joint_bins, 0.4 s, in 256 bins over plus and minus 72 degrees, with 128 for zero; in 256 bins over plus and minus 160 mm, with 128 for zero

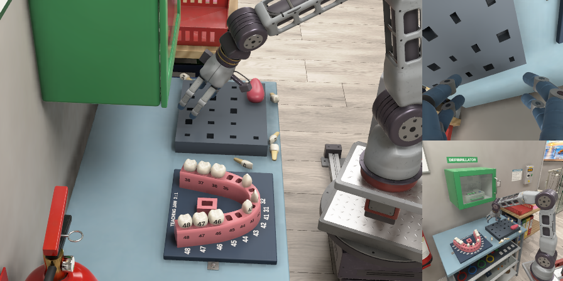R joints 53 6 109 -23 44 -38, 588 -470 120, 2 -47 -88, 100 -1 3, 92, tips 18 -54 147, 18 54 147, -18 54 147, -18 -54 147. Torso joints 166. Base. Camera 1925 143 1100, -73 -32 -60, -41 91 3

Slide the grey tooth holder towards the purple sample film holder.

143 133 132 133 121 117 223 128 124 128 128 132 128 128 132 128 128 124 128 128 128 128 128
